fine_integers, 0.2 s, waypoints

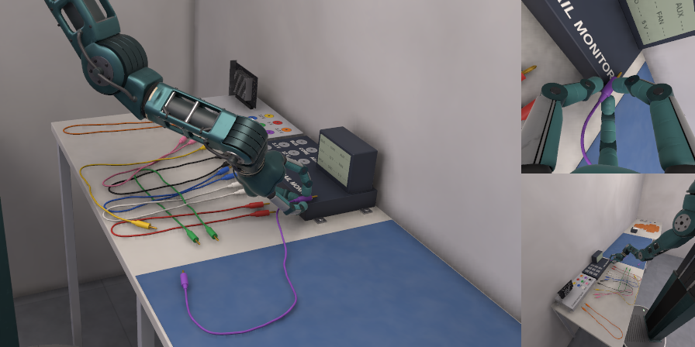R 375 -432 48, 71 -32 -62, -8 -92 39, 15, tips 0 -16 152, 13 7 151, -15 8 152. Base. Camera -589 -1072 677, 71 54 -45, 63 -77 6
37547,-43230,4843,25188,1144,10837,1517,0,-1621,15240,1270,733,15109,-1454,839,15245,0,0,0

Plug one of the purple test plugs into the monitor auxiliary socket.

37485,-43200,4689,25191,1145,10826,1433,0,-1649,15237,1107,623,15045,-1440,816,15247,0,0,0
